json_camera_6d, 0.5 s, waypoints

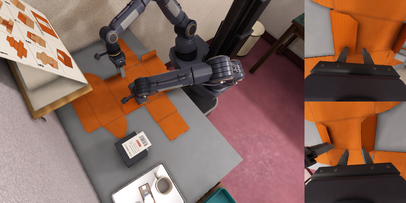R -173 -159 971, 12 65 75, -54 -59 60, 41. L -94 -28 961, -24 16 96, -50 -86 2, 44. Base. Camera 1685, 5 -44 -90
{"right": {"position": [-0.173, -0.159, 0.971], "rotation": [-0.831, 0.478, -0.284, -0.543, -0.588, 0.600], "gripper": 0.041}, "left": {"position": [-0.094, -0.028, 0.961], "rotation": [-0.831, 0.477, -0.288, -0.503, -0.864, 0.019], "gripper": 0.044}, "base": [0.000, 0.000, 0.000]}

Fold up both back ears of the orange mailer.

{"right": {"position": [-0.169, -0.132, 1.008], "rotation": [-0.830, 0.484, -0.278, -0.540, -0.567, 0.622], "gripper": 0.045}, "left": {"position": [-0.095, -0.027, 0.967], "rotation": [-0.832, 0.479, -0.280, -0.501, -0.865, 0.010], "gripper": 0.045}, "base": [0.000, 0.000, -0.002]}
